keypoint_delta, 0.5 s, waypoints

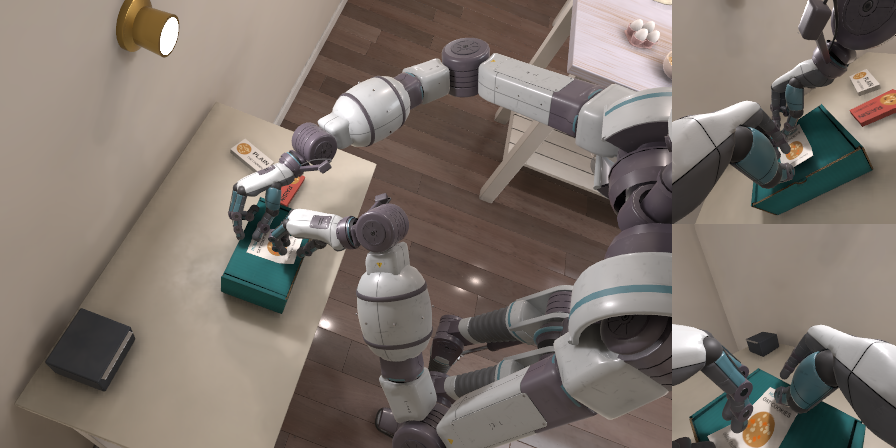R 4 1003 577, -8 69 -72, -97 -23 -10, 6, tips 21 40 153, 24 77 155, 9 54 93. L 105 987 541, -19 98 -1, 95 18 -26, 18, tips 22 -38 154, 30 -77 154, 6 -77 155. Base. Camera 1112, 17 84 52, 98 -20 0

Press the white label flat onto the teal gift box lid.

R498503501506502501497500499t490498500i499499500m500500500 L504494443442491531441467535t500500500i500500500m500500500 B500500500
